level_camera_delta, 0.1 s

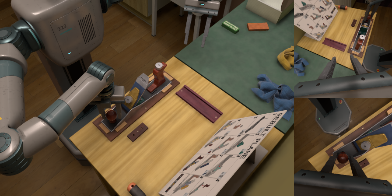R -164 902 520, 0 100 0, 100 0 2, 51. L 174 766 779, -14 86 -48, -96 0 27, 58. Base. Camera 959, -2 83 55, 100 3 0

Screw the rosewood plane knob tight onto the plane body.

R500492500500501500500 B500500500
